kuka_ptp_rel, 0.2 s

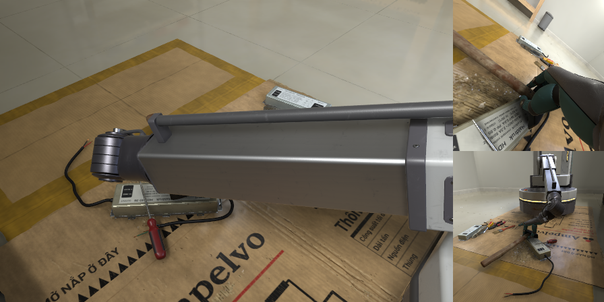R joints -20 70 317 -42 -91 127, 768 112 63, 7 -16 -98, -15 -98 15, 18, tips 22 45 119, 22 81 124, 2 74 130, -16 146 87, -37 119 84. Torso joints 10. Camera 325 434 655, 51 -53 -68, -72 -69 0

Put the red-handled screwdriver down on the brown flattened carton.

PTP_REL {A1 0.00, A2 -0.06, A3 0.3, A4 0.00, A5 0.06, A6 0.04}
GRIP(2.7)
SET_middle({middle_x 0.0, middle_y 1.0, middle_z 0.0})
